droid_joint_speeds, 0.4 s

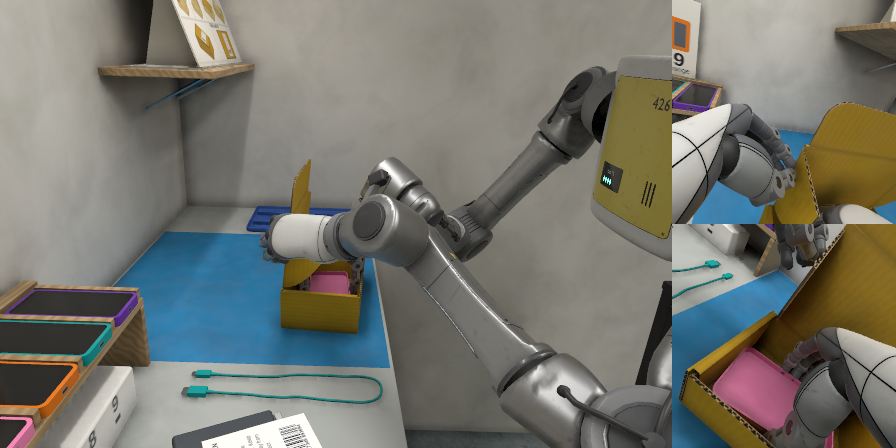R joints 30 15 -40 113 5 -97 48, 600 -63 890, 0 0 -100, 100 7 0, 70, tips 11 7 134, 24 93 135, 6 93 135, -12 93 131. L joints 36 37 -45 115 22 -45 95, 662 17 1014, 14 -81 -58, -99 -8 -12, 0, tips 18 -47 131, 24 -61 134, 7 -63 134, -11 -60 132. Torso joints 746. Base. Camera 591 745 1316, 0 -94 -34, -100 -1 3

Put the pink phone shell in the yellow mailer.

[0.00, 0.00, 0.00, 0.00, 0.00, 0.00, 0.00, 0.47, 0.000, 0.000, 0.000, 0.000, 0.000, 0.000, 0.000, 0.000, 0.000, 0.000, 0.000, 0.000, -0.08, -0.02, 0.01, 0.03, -0.24, 0.11, -0.04, 0.92, -0.001, 0.008, 0.004, -0.002, -0.005, 0.003, 0.000, -0.002, 0.002, 0.000, -0.013, 0.000, 0.000, 0.000, 0.000, 0.000]
